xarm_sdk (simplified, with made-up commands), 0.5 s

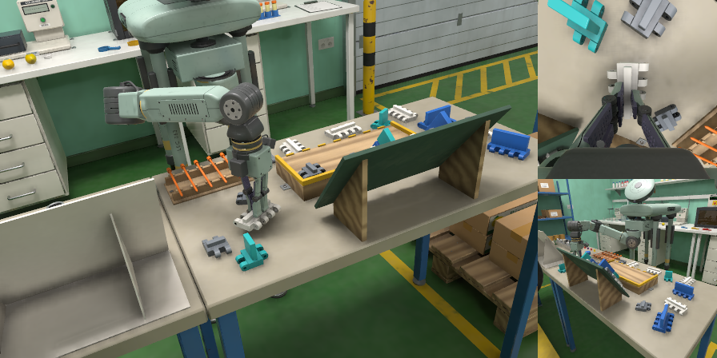R 705 -77 899, 1 0 -100, -86 -51 0, 11. Base. Camera 1514 -328 1462, -81 29 -51, 39 91 -10
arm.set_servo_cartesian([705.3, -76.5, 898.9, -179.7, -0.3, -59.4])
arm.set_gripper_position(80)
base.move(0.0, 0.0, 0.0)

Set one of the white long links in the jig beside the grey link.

arm.set_servo_cartesian([642.0, -3.3, 954.6, -179.9, -0.2, -34.6])
arm.set_gripper_position(2)
base.move(-0.1, 0.2, 0.0)
